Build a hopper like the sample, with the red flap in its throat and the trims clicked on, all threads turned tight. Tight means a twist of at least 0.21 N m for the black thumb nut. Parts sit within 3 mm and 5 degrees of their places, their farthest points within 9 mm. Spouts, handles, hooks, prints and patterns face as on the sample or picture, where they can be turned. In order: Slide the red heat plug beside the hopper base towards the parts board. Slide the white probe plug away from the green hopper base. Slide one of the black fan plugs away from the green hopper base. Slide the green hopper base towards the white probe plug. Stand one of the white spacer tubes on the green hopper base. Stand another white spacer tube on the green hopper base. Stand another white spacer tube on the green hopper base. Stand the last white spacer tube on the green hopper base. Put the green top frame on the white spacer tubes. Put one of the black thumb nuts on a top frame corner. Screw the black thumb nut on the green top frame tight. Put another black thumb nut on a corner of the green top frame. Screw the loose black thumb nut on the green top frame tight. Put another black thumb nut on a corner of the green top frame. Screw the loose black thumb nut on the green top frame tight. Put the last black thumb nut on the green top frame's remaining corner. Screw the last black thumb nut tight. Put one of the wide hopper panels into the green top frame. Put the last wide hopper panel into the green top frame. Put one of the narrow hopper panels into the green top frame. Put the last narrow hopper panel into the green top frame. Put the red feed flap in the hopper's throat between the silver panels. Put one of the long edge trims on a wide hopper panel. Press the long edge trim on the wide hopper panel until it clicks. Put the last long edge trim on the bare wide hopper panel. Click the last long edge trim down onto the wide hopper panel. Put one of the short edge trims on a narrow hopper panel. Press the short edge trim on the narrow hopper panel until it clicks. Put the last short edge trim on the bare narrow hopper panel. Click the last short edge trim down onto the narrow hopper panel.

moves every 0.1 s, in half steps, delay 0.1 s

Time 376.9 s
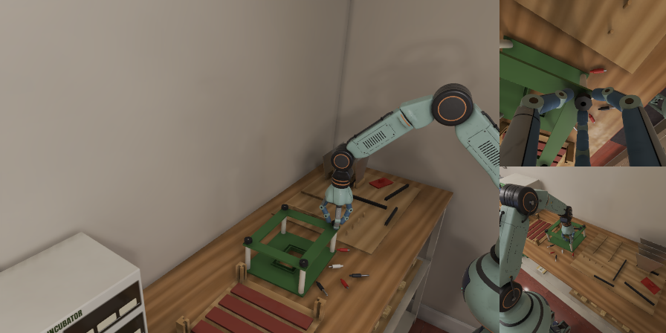C527 R579701542500600499579499439029t500478646i520512647m480511646e641585515

Rt500504500i495497500m500501500
Rt500504501i499500500m500501500
Rt500504501
Rt500502498i494497497m505497498
Rt500505497i489493495m510494496
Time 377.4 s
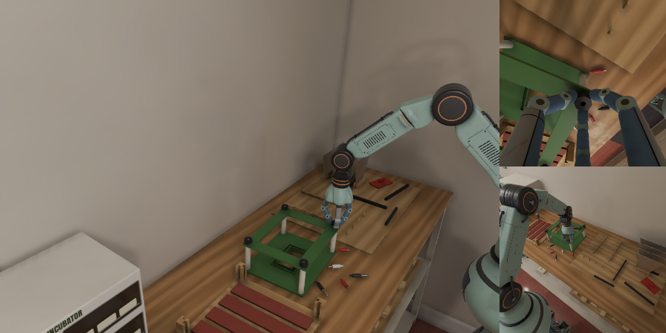C527 R579701542500600499579499439024t500482647i518511647m481511647e641585515

R500502500500508500500t500506496i488492494m511493495
R500500500500546500500m509495496
R500500500500588500500
R500500500500606500500i489494495
R497500501500608500500t500507496i487494494m510493495
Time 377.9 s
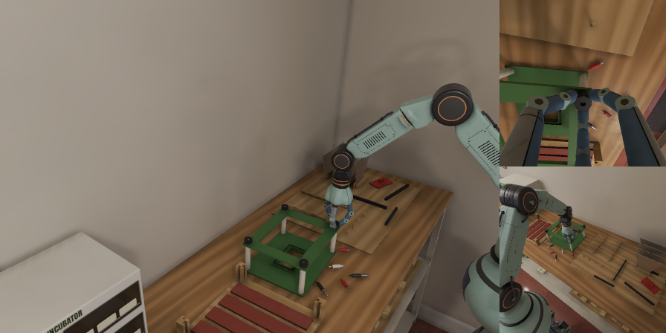C527 R579701542500600499535499406022t500482646i517509647m483511646e641585515

R497500501500608500500t500509496i486493493
R499500502502608501500i484492492m511491494
R499500502502610501500
R497500501500610500500t500509496
R497500501500608500500
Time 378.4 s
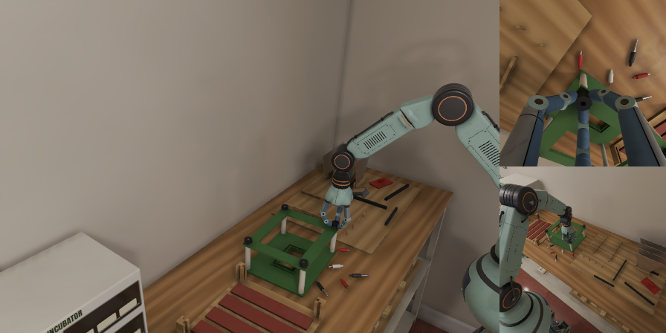C527 R579702542500600500438500422022t500482646i517509647m484510646e641585515

R499500502500608500500
R499500502500610500500
R499500502500610500500
R499500502500610500500
R499500502500610500500
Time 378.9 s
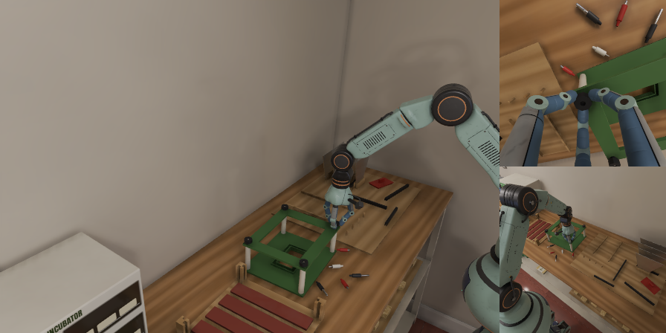C527 R579702542501600499401501513022t500482646i517509647m483510646e641586515

R499500502500610500500
R499500502502608501500
R499500502502610501500
R499500502500608500500
R499500502500608500500i486493493
